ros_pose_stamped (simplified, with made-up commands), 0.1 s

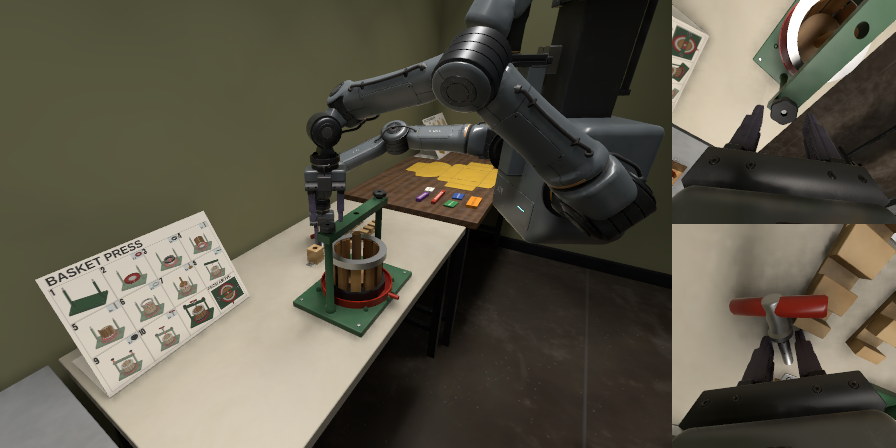R 622 -346 21, 1 8 -100, -99 -14 -2, 32. L 552 67 319, 0 1 -100, -100 -4 0, 56. Base. Camera 465 823 664, 8 -90 -44, -100 -8 -2
right_pose: {position: {x: 0.6215, y: -0.3462, z: 0.0212}, orientation: {x: -0.753, y: 0.656, z: 0.024, w: 0.032}}
right_gripper: {position: 0.0317}
left_pose: {position: {x: 0.5516, y: 0.0669, z: 0.3191}, orientation: {x: -0.721, y: 0.693, z: 0.004, w: 0.001}}
left_gripper: {position: 0.0556}
base: {forward: 0.0000, left: 0.0000, turn_left: 0.000}

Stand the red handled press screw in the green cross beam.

right_pose: {position: {x: 0.6213, y: -0.3462, z: 0.0212}, orientation: {x: -0.753, y: 0.656, z: 0.024, w: 0.033}}
right_gripper: {position: 0.0021}
left_pose: {position: {x: 0.5516, y: 0.0670, z: 0.3191}, orientation: {x: -0.721, y: 0.693, z: 0.004, w: 0.001}}
base: {forward: -0.0001, left: -0.0001, turn_left: 0.000}
